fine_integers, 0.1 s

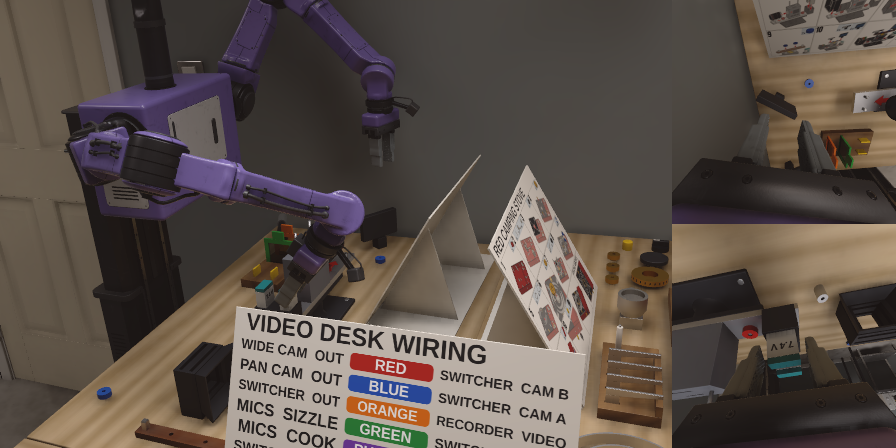R 414 -187 146, -57 -1 -82, 2 -100 0, 54. L 430 340 252, 0 0 -100, -29 -96 0, 39. Base. Camera 986 -1230 755, -38 85 -37, 92 38 -8
41405,-18714,14627,29911,221,-9362,5422,42987,33954,25195,-31063,4648,-31,3900,0,0,0

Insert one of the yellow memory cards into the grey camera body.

41417,-18711,17015,29915,219,-9355,5422,42987,33977,25178,-31069,4649,-32,3900,0,0,4
